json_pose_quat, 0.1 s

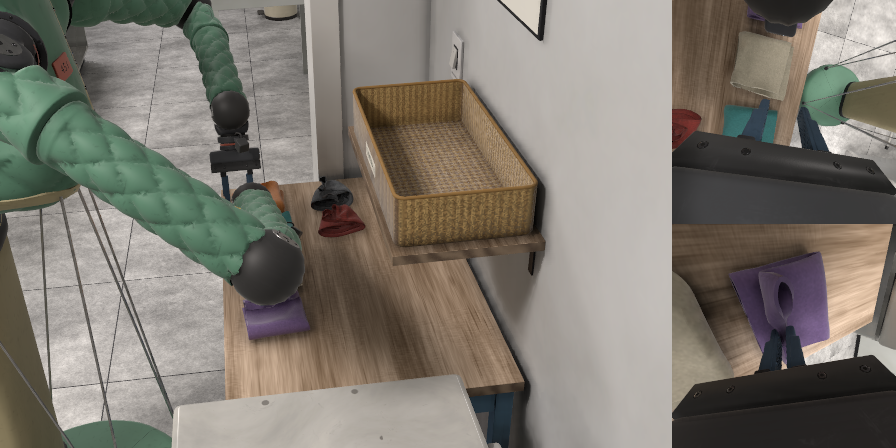R 486 -103 819, 3 -49 -87, 6 -87 49, 8. L 451 114 941, 1 -38 -93, -100 -1 0, 40. Base. Camera 495 -1550 1871, 9 85 -52, 99 -12 -3
{"right": {"position": [0.486, -0.103, 0.819], "rotation": [0.253, 0.967, 0.034, 0.009], "gripper": 0.008}, "left": {"position": [0.451, 0.114, 0.941], "rotation": [0.135, 0.698, -0.689, 0.139], "gripper": 0.040}, "base": [0.000, 0.000, 0.000]}

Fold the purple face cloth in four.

{"right": {"position": [0.486, -0.103, 0.816], "rotation": [0.258, 0.966, 0.034, 0.006], "gripper": 0.004}, "left": {"position": [0.451, 0.114, 0.940], "rotation": [0.135, 0.698, -0.690, 0.138]}}
